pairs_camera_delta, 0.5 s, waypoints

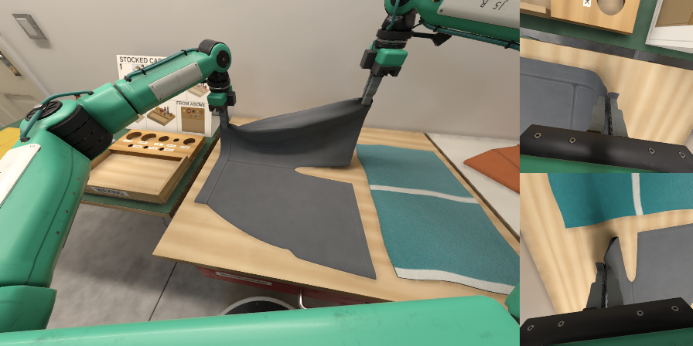R 300 -209 489, 0 71 71, -16 70 -70, 4. L -125 -176 626, 0 70 72, 17 -71 69, 6. Base. Camera 587, 0 -70 -71

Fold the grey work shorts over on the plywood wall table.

R: position x=+0 y=+0 z=+0 rotation rx=+0.0 ry=+0.0 rz=-0.1 grip=+2 | L: position x=+0 y=+0 z=+0 rotation rx=+0.0 ry=-0.1 rz=+0.0 grip=+1 | base forward=-1 left=+0 turn_left=+0.0
